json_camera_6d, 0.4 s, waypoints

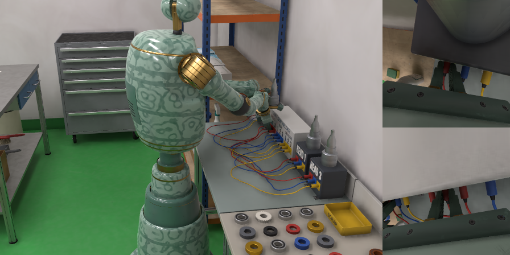R 402 1 2164, 33 65 68, 12 69 -72, 12. L 375 -76 2345, 30 64 71, 12 71 -69, 12. Base. Camera 908, 0 -92 -39
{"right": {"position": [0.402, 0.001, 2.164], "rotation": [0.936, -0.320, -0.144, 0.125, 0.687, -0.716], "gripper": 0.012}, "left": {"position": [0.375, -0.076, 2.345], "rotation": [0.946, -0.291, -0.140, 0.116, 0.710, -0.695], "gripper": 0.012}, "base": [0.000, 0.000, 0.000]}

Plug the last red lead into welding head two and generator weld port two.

{"right": {"position": [0.412, -0.001, 2.165], "rotation": [0.926, -0.340, -0.164, 0.126, 0.689, -0.714], "gripper": 0.000}, "left": {"position": [0.385, -0.079, 2.346], "rotation": [0.940, -0.302, -0.156, 0.112, 0.708, -0.697], "gripper": 0.000}, "base": [0.000, 0.000, 0.000]}
